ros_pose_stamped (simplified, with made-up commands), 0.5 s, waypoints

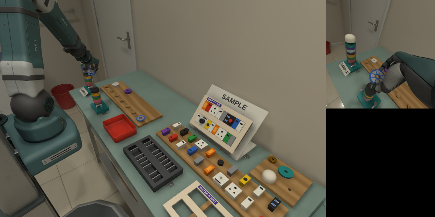R 426 356 245, -9 38 -92, 97 23 0, 29, tips 15 16 124, 15 76 125, 7 44 65. Base. Camera -14 -659 718, 58 58 -58, 70 -71 -1
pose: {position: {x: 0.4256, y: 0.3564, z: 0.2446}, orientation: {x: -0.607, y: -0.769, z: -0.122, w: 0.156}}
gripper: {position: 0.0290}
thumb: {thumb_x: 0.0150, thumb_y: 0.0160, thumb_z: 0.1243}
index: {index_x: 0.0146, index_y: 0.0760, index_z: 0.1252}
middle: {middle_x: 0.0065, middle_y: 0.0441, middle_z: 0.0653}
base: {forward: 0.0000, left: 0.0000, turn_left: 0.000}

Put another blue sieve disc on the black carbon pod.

pose: {position: {x: 0.4252, y: 0.3569, z: 0.2017}, orientation: {x: -0.607, y: -0.769, z: -0.122, w: 0.157}}
gripper: {position: 0.0144}
thumb: {thumb_x: 0.0151, thumb_y: 0.0236, thumb_z: 0.1235}
index: {index_x: 0.0159, index_y: 0.0688, index_z: 0.1245}
middle: {middle_x: 0.0065, middle_y: 0.0441, middle_z: 0.0652}
